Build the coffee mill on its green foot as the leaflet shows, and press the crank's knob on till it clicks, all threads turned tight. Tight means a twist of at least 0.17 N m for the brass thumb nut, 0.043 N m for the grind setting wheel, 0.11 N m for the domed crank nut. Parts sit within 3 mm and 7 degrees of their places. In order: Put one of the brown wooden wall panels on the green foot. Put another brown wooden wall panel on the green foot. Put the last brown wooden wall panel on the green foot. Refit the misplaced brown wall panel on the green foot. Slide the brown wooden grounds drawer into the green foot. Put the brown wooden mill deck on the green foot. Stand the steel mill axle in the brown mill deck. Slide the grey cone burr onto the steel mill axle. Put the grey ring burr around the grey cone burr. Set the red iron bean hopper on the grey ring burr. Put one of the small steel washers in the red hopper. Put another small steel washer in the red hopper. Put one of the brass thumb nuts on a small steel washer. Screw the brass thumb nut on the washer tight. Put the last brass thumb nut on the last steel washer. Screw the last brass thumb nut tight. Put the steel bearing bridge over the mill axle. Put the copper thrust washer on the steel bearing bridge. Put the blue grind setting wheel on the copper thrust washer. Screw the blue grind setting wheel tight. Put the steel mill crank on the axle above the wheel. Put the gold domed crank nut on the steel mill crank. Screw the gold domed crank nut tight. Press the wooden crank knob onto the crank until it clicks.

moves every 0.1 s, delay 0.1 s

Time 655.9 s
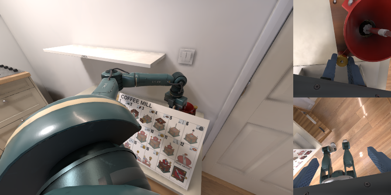C535 R595538249500600501554500416110e596497175 L537610368500600500564500423023e463552357 E557534

L500500500501553500500
L500500500501553500500
L500500500500554500500
L500500500501554500500
L500500500501553500500
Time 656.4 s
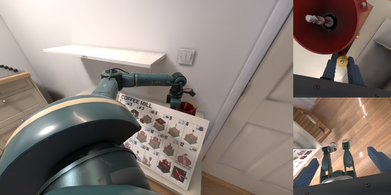C535 R595539249500600500554500416110e597497175 L537610368501600499471500404023e463552357 E557534

L500500500501549500500e499497500
L500500500500542500500
L500500500500526500500
hold
hold
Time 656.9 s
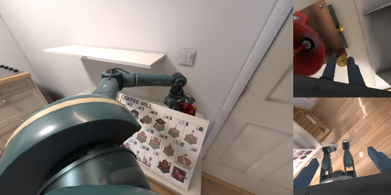C535 R595539249500600501554500416110e597498174 L537611368500600499413499452024e463552357 E557534

hold
L500500500501513500500
L500500500502526501500
L500500500502534501500
L500500500501536500500
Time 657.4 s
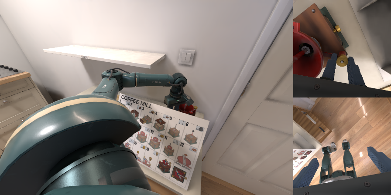C535 R595539249500600501554500416110e597498174 L537611368499600501405499470024e463552357 E557534

L500500501500534500500
L500500500500531500500
L500500500500520500500
hold
hold
